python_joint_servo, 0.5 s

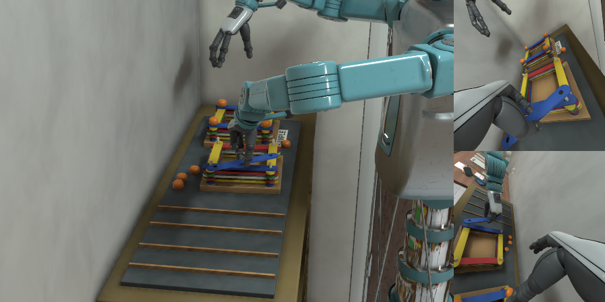R joints 81 50 -59 96 88 -74 -7, 524 -211 281, 1 0 -100, 64 77 0, 96, tips 15 -12 123, 21 106 124, 4 106 125. L joints 96 34 -113 102 75 -32 18, 473 59 109, 0 0 -100, -53 85 1, 9, tips 15 -29 124, 15 -61 125, 7 -45 62. Torso joints 388. Base. Camera 317 1619 834, 11 -91 -41, -99 -12 -1
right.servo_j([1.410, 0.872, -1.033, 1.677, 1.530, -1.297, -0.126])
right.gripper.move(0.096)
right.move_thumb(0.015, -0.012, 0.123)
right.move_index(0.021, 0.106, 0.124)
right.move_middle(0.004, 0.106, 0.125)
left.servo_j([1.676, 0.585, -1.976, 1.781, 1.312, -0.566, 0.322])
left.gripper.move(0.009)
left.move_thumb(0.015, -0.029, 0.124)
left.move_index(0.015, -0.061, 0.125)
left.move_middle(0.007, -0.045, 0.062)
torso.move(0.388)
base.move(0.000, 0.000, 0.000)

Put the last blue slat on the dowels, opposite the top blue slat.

right.servo_j([1.409, 0.873, -1.032, 1.678, 1.530, -1.295, -0.127])
left.servo_j([1.576, 0.219, -1.811, 1.382, 1.736, -0.687, -0.298])
left.gripper.move(0.000)
left.move_thumb(0.016, -0.045, 0.119)
left.move_index(0.018, -0.047, 0.120)
left.move_middle(0.007, -0.045, 0.063)
